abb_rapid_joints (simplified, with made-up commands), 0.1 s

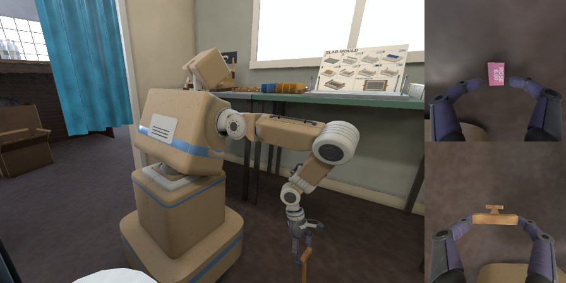R joints 16 95 -60 127 -34 -48 -68, 165 -542 279, 0 -34 -94, -100 1 0, 73, tips 0 -46 146, 0 44 146. L joints 59 41 -123 65 -12 -14 -54, 244 400 29, -1 0 -100, 99 15 -1, 45, tips 0 31 130, 0 -30 131. Torso joints 26. Base. Camera -441 -682 897, 66 68 -32, 71 -70 -1
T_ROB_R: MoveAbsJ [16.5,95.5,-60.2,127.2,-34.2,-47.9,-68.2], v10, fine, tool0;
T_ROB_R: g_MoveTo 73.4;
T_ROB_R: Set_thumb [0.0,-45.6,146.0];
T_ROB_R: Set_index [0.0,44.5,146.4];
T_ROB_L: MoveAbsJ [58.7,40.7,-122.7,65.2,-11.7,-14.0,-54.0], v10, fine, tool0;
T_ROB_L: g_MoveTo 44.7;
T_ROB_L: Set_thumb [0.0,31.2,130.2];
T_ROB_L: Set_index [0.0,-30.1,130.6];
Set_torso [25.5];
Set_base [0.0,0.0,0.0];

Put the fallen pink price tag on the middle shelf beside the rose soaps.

T_ROB_R: g_MoveTo 58.4;
T_ROB_R: Set_thumb [0.0,-20.9,142.2];
T_ROB_R: Set_index [0.0,8.5,138.5];
T_ROB_L: MoveAbsJ [56.5,37.3,-122.2,59.2,-10.9,-12.1,-54.2], v300, fine, tool0;
T_ROB_L: g_MoveTo 45.0;
T_ROB_L: Set_thumb [0.0,31.0,130.4];
T_ROB_L: Set_index [0.0,-30.4,130.7];
Set_base [0.1,-0.1,0.0];
